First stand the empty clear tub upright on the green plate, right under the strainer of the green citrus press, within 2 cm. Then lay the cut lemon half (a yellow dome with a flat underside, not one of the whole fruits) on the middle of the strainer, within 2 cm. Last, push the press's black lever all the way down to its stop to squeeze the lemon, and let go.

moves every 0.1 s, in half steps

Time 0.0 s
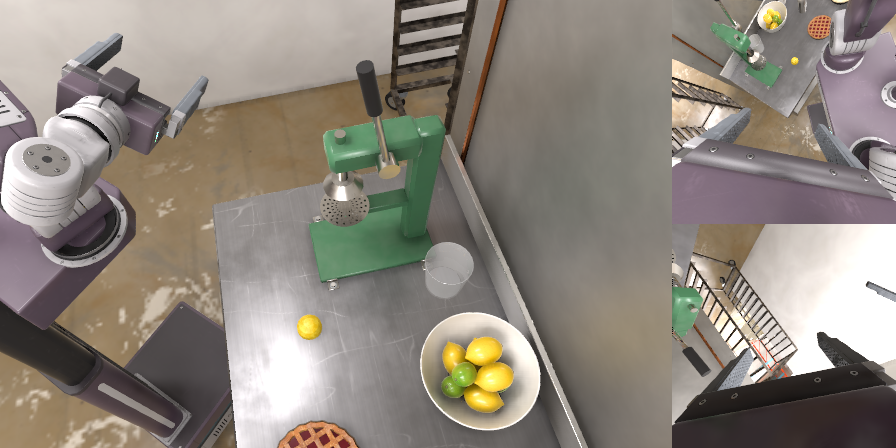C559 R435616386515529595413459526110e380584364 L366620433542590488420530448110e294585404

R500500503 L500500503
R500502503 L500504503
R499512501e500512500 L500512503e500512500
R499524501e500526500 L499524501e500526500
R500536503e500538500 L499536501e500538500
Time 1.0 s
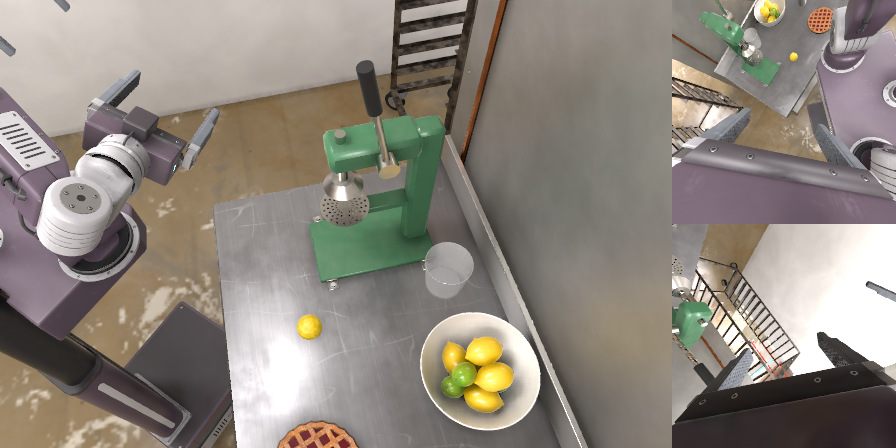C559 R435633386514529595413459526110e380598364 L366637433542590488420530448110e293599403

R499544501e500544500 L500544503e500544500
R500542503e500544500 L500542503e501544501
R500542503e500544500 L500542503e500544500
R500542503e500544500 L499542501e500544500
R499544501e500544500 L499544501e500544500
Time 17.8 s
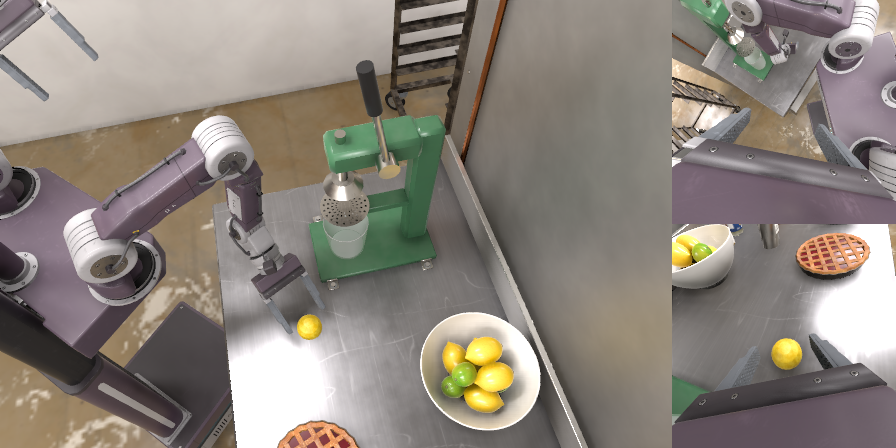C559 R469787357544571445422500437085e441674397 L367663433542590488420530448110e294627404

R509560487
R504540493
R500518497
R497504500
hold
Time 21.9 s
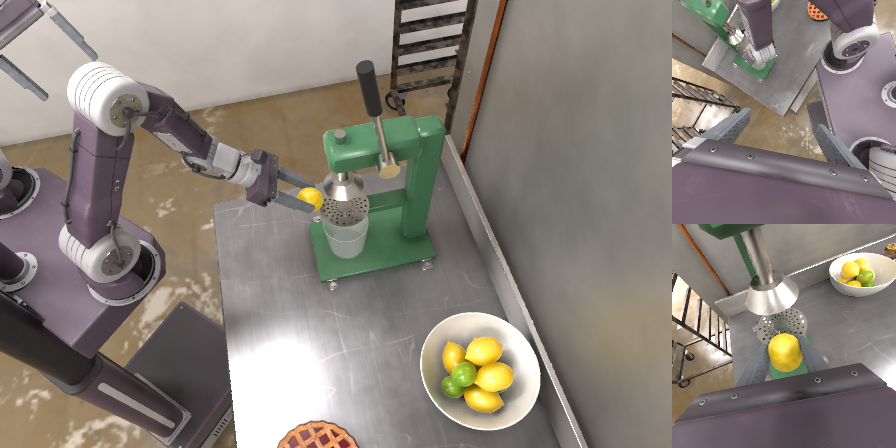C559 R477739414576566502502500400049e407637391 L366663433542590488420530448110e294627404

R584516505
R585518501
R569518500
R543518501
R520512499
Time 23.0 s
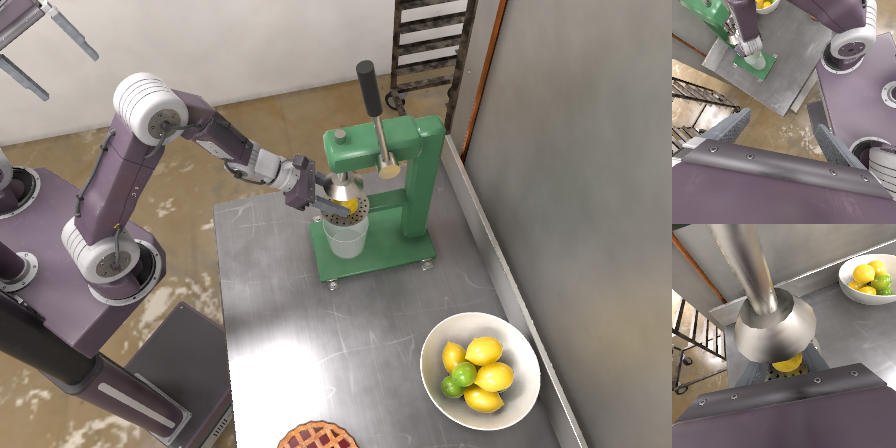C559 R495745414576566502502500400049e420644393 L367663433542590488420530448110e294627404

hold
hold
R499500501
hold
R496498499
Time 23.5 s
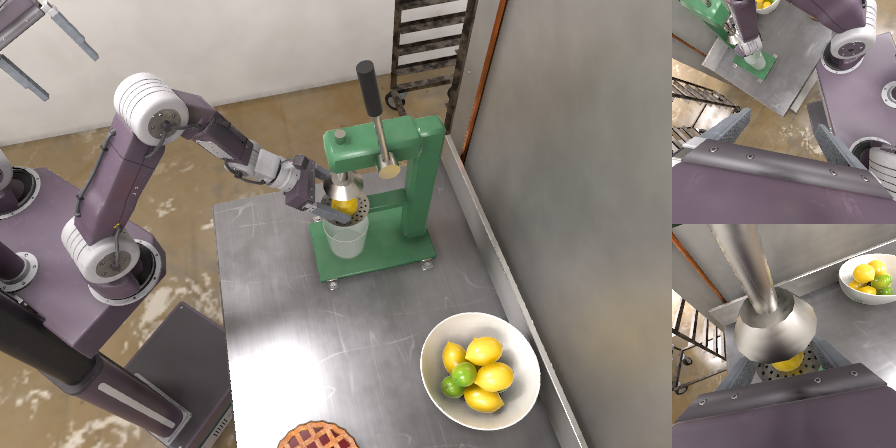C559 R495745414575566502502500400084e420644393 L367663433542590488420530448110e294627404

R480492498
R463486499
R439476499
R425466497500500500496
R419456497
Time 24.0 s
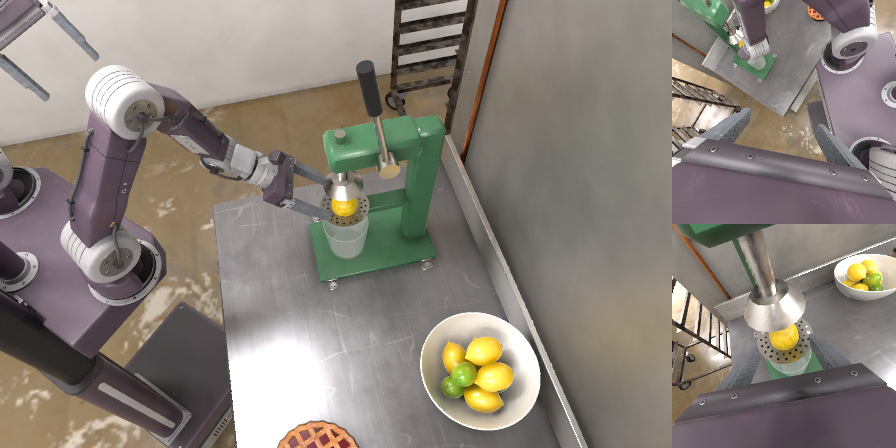C559 R481739414576565502503500400082e412639392 L367663433542590488420530448110e294627404

R426452496500498500494
R457450494504494501500
R492448490510490501497
R516428485517484499500
R524406482520478499497
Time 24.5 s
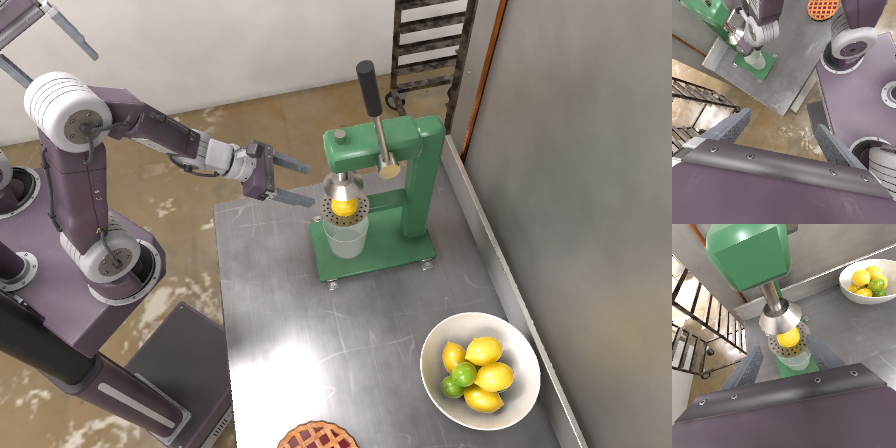C559 R476723412575564516513510401072e398629378 L367663434542590488420530448110e294627404

R524396479518476498500
R522394479514476499497
R520392480508480500500
R522392482501484501500
R526394486496488502500
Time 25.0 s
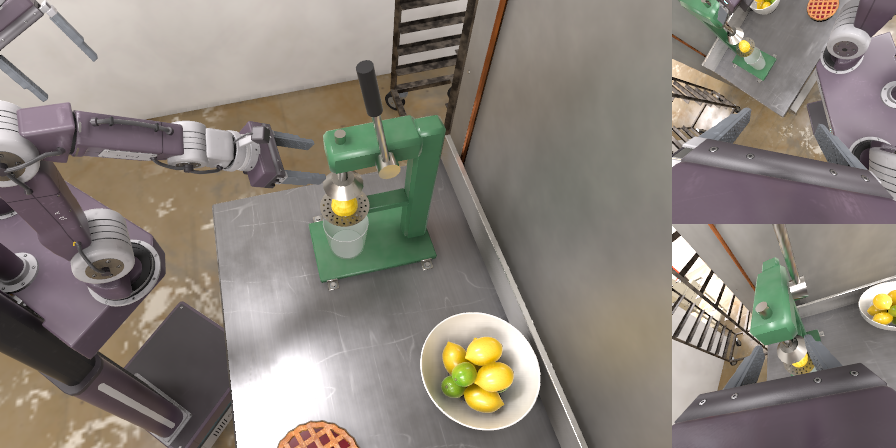C559 R481695406570562535531518407069e381626361 L366662433542590488420530448110e294627404

R530396484492494503495
R533396481488500505500
R533396484488502505500
R532396486486506504500
R530396487486508504500
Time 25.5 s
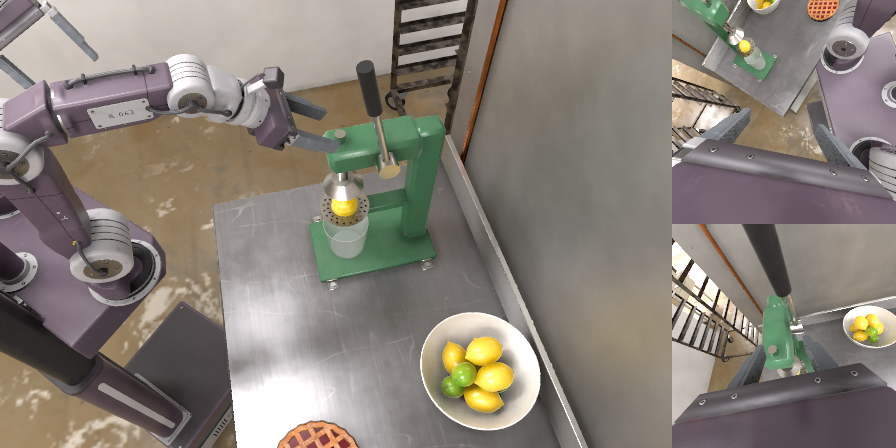C559 R490667401568569527529508405064e383626362 L367663433542590488420530448110e294627404

R529400489486512501500
R528408493487512499500
R528430498490510499500
R531456504494506500493
R550476513
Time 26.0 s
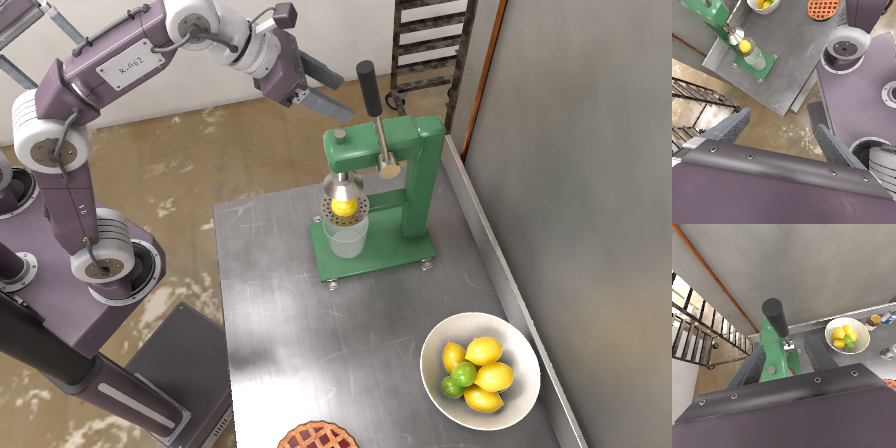C559 R498648399569571515521500402064e396627367 L366663433542590488420531448110e294627404

R573488520499500499488
R570494520
R553498518
R529498513
hold
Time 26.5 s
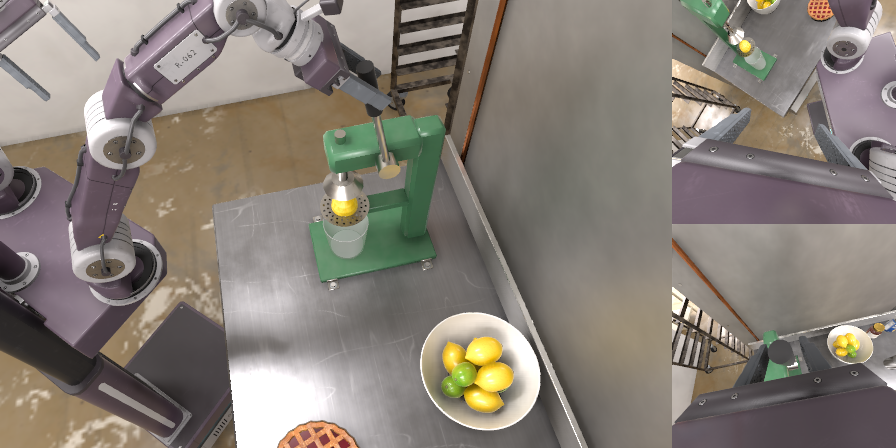C559 R511647402569571514521500402052e415634374 L367663433542590488420530448110e294627404

hold
hold
hold
hold
hold
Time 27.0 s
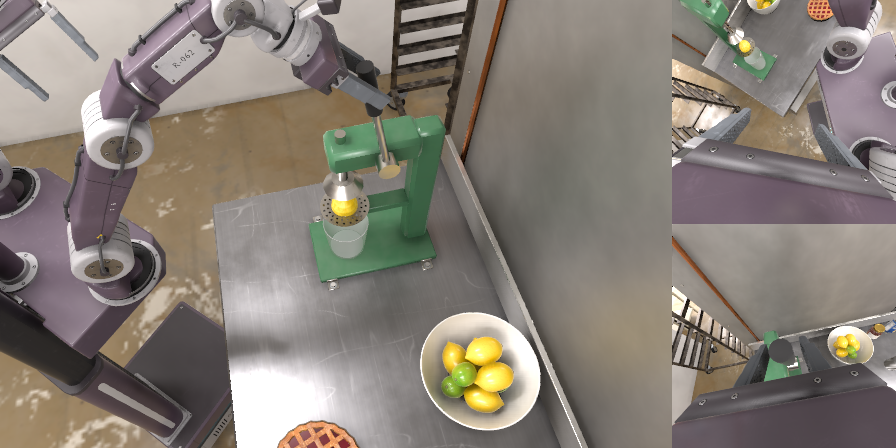C559 R511647402569571515521500402052e415634374 L367663433542590488420530448110e294627404

hold
R497498503
hold
hold
hold
R500500500500500500472
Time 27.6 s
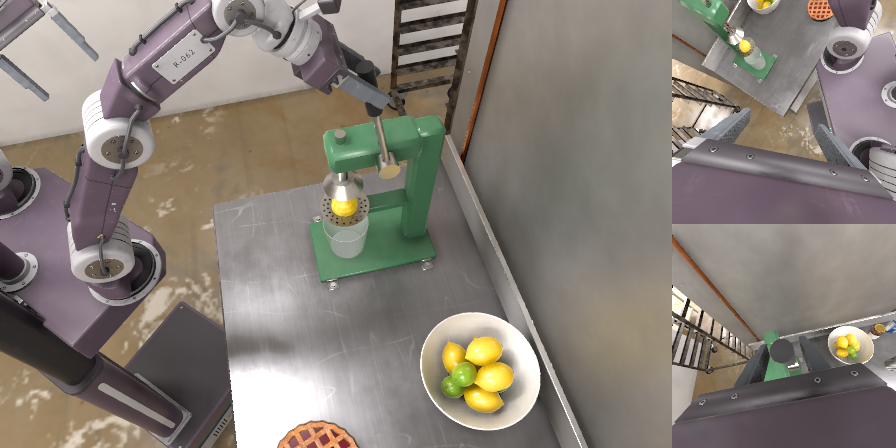C559 R511647403569571515521500402052e415634374 L367663433542590488420530448110e294627404

hold
R497498500
hold
hold
hold
R493498502500500500496
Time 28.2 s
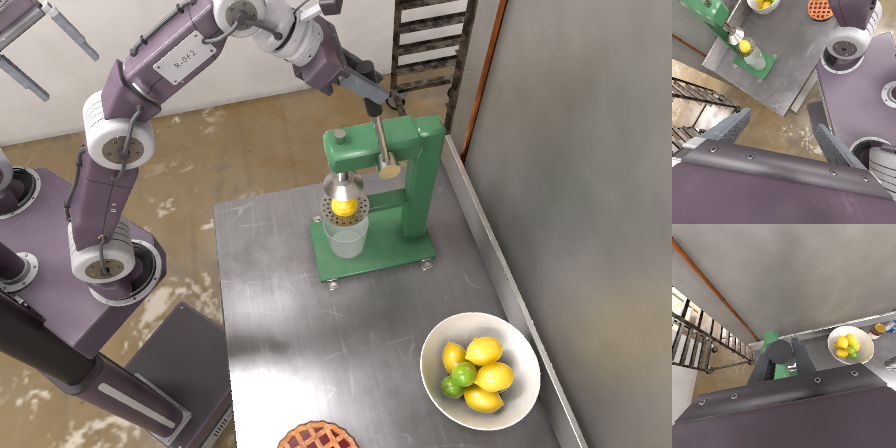C559 R511647402569571515521500402028e415634374 L367663433542590488420530448110e294627404

R477502498500500503500
R454508494499500504500
R430518488498500509500
R417528485498500511507
R413536483497500516500
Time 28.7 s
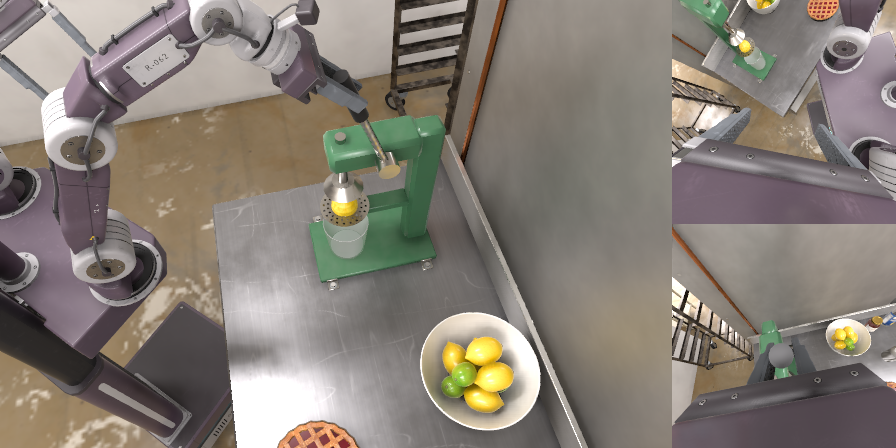C559 R501650400567573514521500402028e402629369 L367663433542590488420530448110e294627404

R413542483497500516505
R419548486497500516500
R421554486497500516507
R426562487497500519505
R431564490497500516500
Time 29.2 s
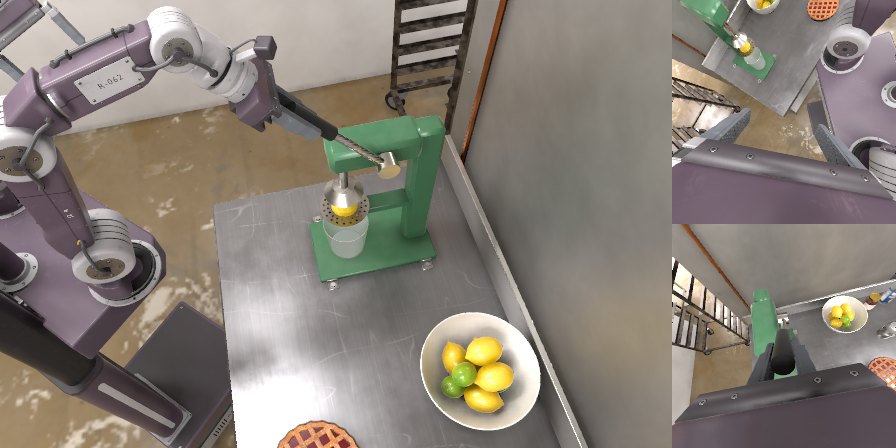C559 R481663396559580513521500402028e385626363 L367662433542590488420530448110e294627404

R441566490495500514500
R449566491495500514506
R457562494496500513500
R466558496496500513500
R474552499498500511500
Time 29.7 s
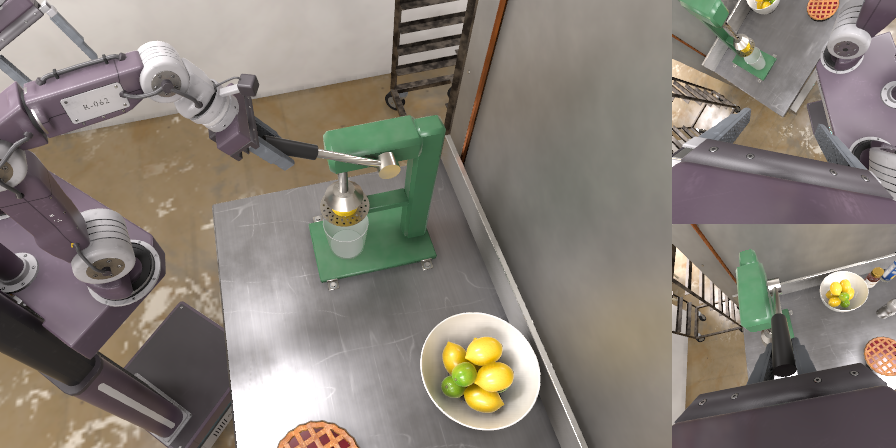C559 R469678393552585511521500402028e377626359 L366662433542590488420530448110e294627404

R480546498498500509500
R486542501497500506500
R489538501497500506500
R493536502497500506500
R495534503497500506500
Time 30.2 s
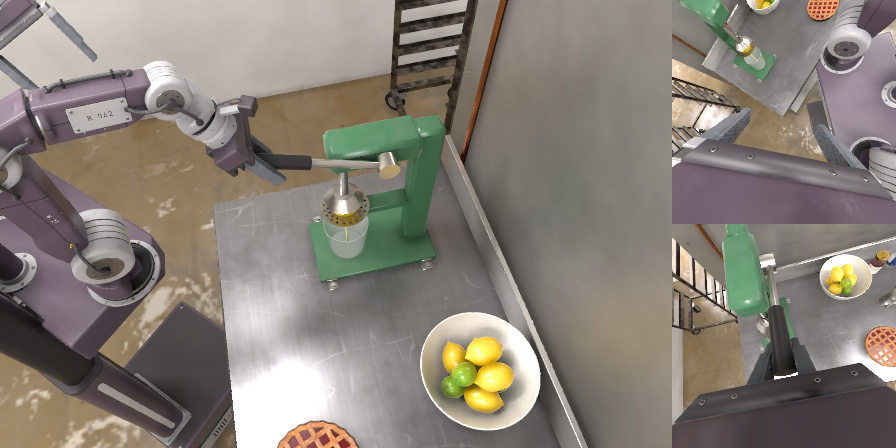C559 R465688392547588510521500402028e376626358 L366662433542590488420531448110e294627404

R497532503499500504500
R497530503499500504500
R500528503499500504500
R500528503
R502526504499500504500
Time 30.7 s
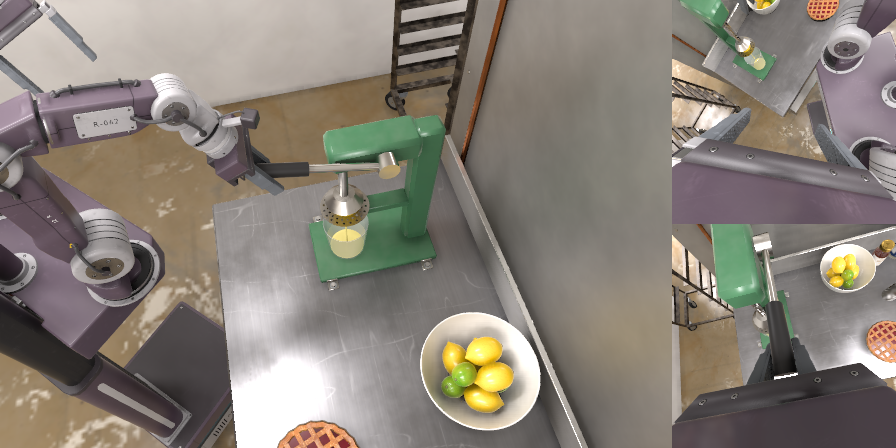C559 R463695392545589510521500402028e376626359 L366662433542590488420531448110e294627404

R502524504
R504518504
hold
hold
hold
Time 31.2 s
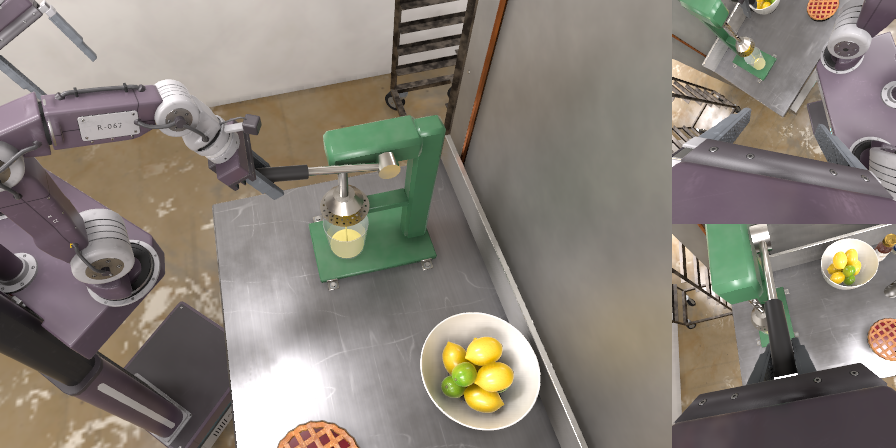C559 R462698392543590509521500402028e377626359 L366662433542590488420531448110e294627404

R506510505
R506512505
R506512505
hold
hold
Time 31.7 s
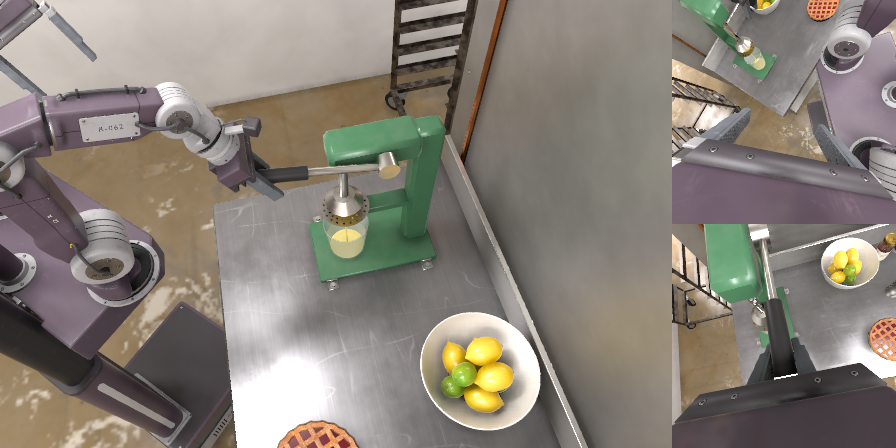C559 R462699392543590510521500402028e377626359 L366662433542590488420531448110e294627404

R506508505
R506510505
hold
hold
hold
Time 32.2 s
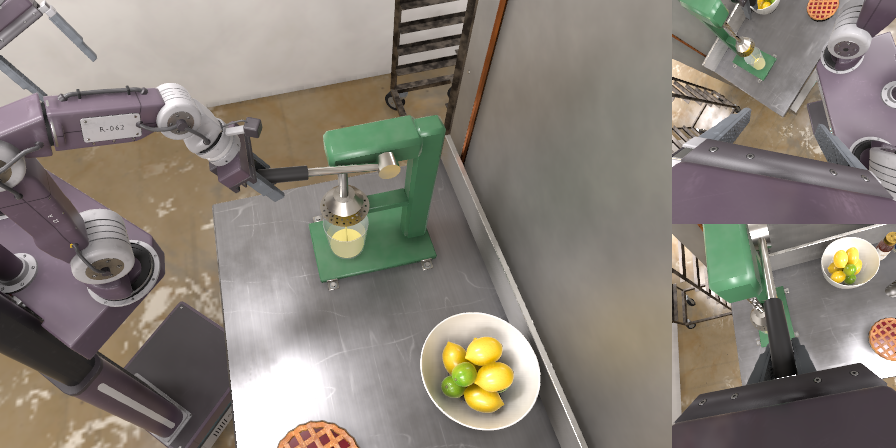C559 R462699392543590510521500402028e377626359 L366662433542590488420531448110e294627404

hold
R504506504499500501540
R504506504499500501540
R504504504500500500540
R504504504500500500540
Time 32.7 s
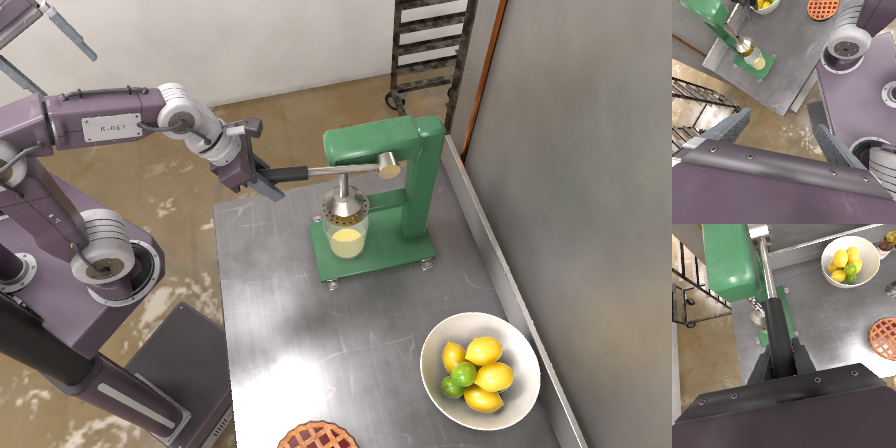C559 R462699392543590510521500402028e377626359 L366662433542590488420531448110e294627404

R504504504500500500540
R504504504500500500535
hold
hold
R506504503
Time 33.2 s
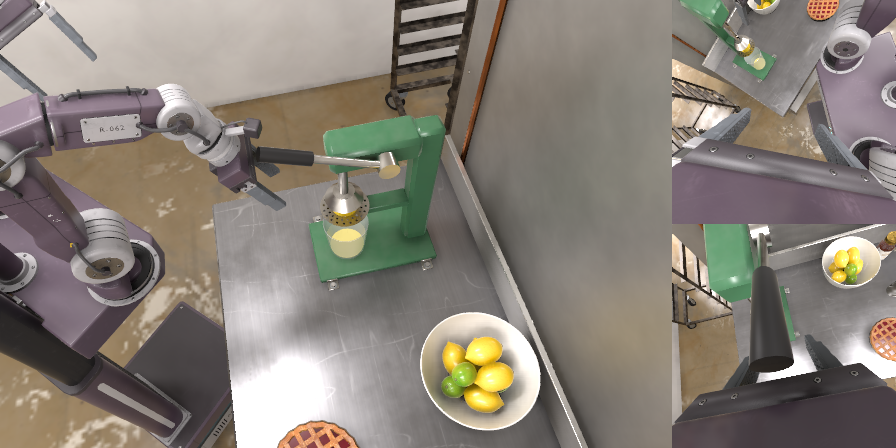C559 R462700392544589510521500402070e377626359 L366662433542590488420531448110e294627404

hold
R504504501499502501509
R498502490499504504500
R493500475497508506522
R483496450498514509500 L501500501
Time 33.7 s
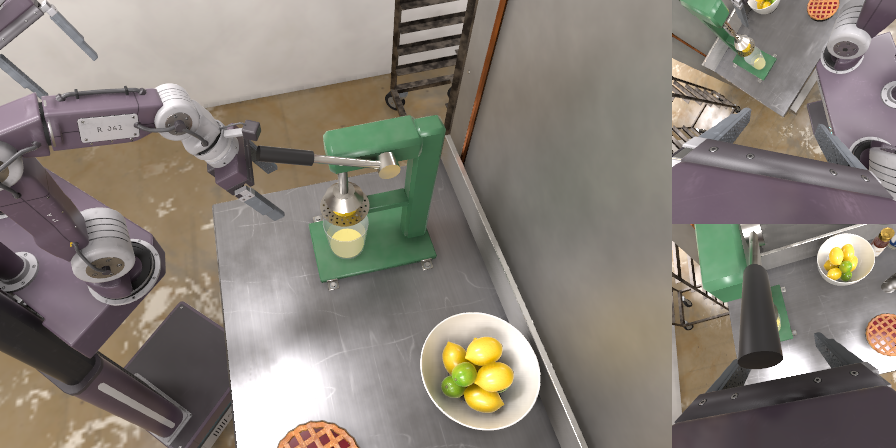C559 R461699389542590507517500402101e376626359 L366663434542590488420530448110e294627404

R475492435499520510508
R478492440500518508500
R484492458499512507500
R490496481
hold
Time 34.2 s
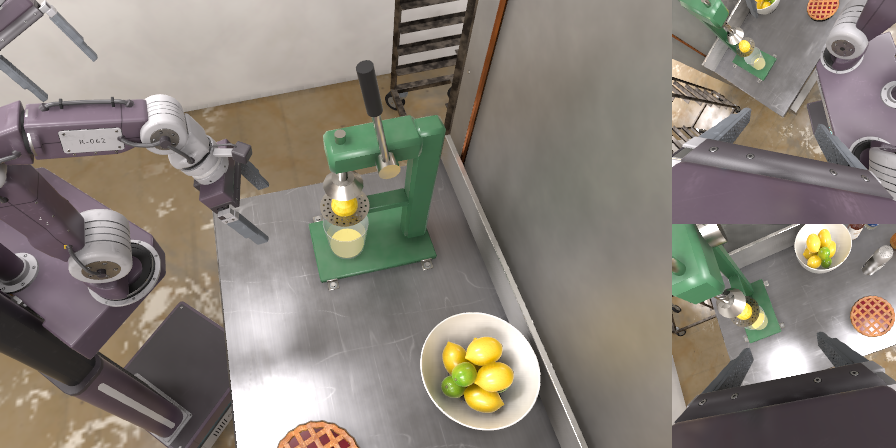C559 R457698378537593503507501400110e371627358 L366662433542590488420530448110e294627404

hold
R501498501
hold
hold
hold
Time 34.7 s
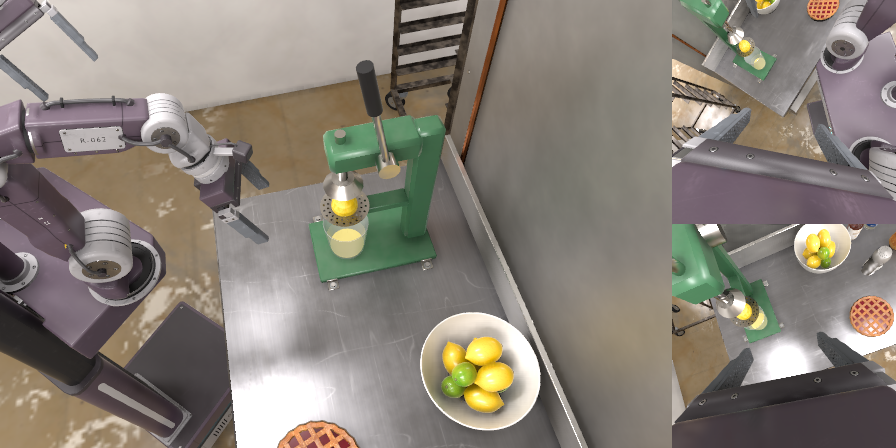C559 R457698378537593503507500400110e371627358 L366663433542590488420530448110e294627404

hold
hold
hold
hold
hold
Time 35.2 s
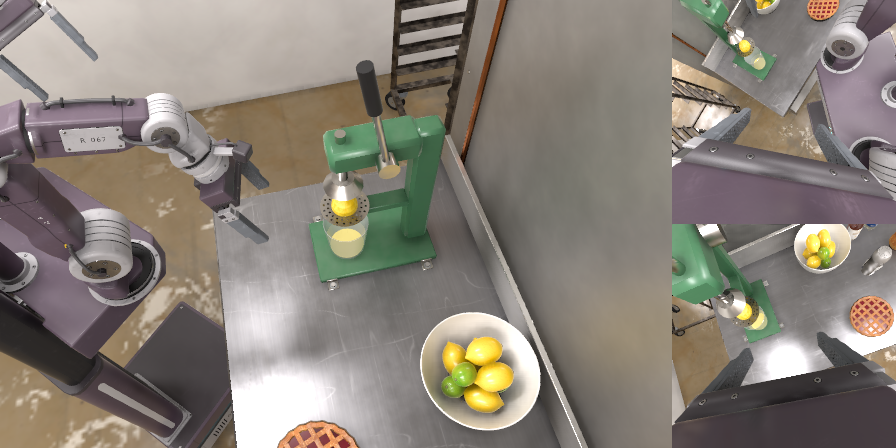C559 R457698378537593503507500400110e371627358 L366663433542590488420530448110e294627404

hold
hold
hold
hold
hold
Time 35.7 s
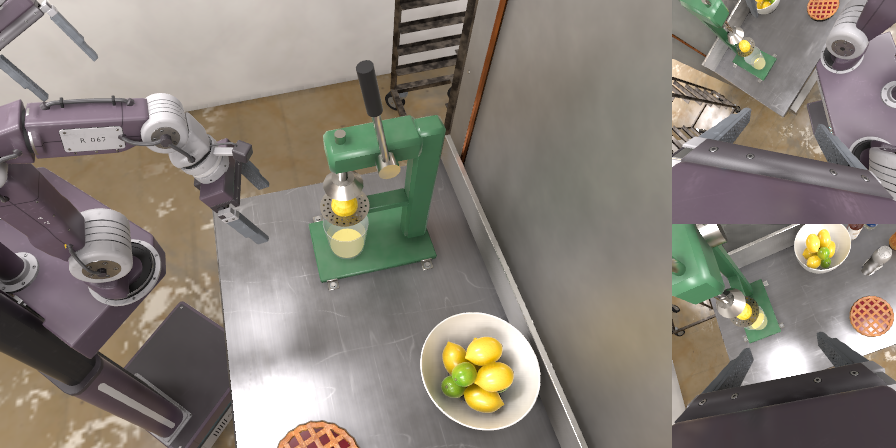C559 R457698378537593503507500400110e371627358 L366663433542590488420530448110e294627404

done
